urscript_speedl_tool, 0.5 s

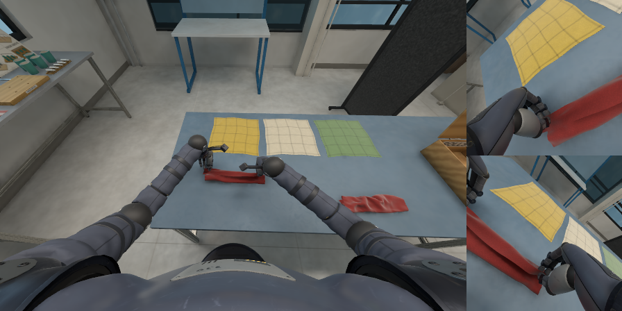R 124 656 364, 0 100 -8, 1 8 100, 0, tips 16 42 122, 21 56 125, 4 55 124, -12 52 122, -28 54 110. L -120 677 405, 0 93 -37, -2 -37 -93, 0, tips 15 -43 122, 21 -57 125, 4 -56 125, -12 -52 122, -28 -54 109. Base. Head 0 54. Camera 716, 0 81 58, 100 0 0

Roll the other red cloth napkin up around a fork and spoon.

speedl(in_tool([0.002, 0.001, -0.002, 0.00, 0.00, 0.00]), a=5) # right
rq_move(254) # right
set_thumb([0.000, 0.000, 0.000]) # right
set_index([0.000, 0.000, 0.000]) # right
set_middle([0.000, 0.000, 0.000]) # right
set_ring([0.000, 0.000, 0.000]) # right
set_little([0.000, 0.000, 0.000]) # right
speedl(in_tool([0.000, 0.000, 0.000, 0.01, 0.00, 0.00]), a=5) # left
rq_move(255) # left
set_thumb([0.000, 0.000, 0.000]) # left
set_index([0.000, 0.000, 0.000]) # left
set_middle([0.000, 0.000, 0.000]) # left
set_ring([0.000, 0.000, 0.000]) # left
set_little([0.000, 0.000, 0.000]) # left
set_base([0.000, 0.000, 0.000])
set_head([0.00, 0.00])
